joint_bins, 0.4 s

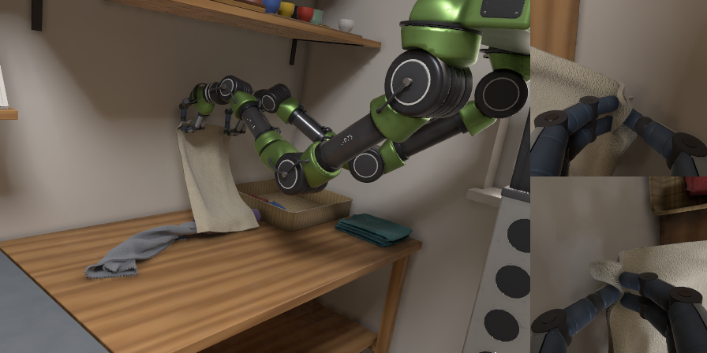R joints -17 45 75 -27 -46 -154, 857 -44 294, 62 0 -79, -79 6 -62, 0, tips 0 -7 142, 12 9 145, -12 8 144. L joints -9 44 80 -17 -47 -162, 864 136 307, 61 0 -79, 79 10 61, 1, tips 0 10 143, 12 -8 143, -12 -9 144. Torso joints 588. Base. Camera -286 1083 533, 63 -74 -23, -74 -66 13

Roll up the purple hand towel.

127 128 138 129 123 125 0 128 129 127 128 128 128 128 128 128 128 127 139 129 123 126 0 128 128 128 128 128 128 128 128 128 128 128 128 128
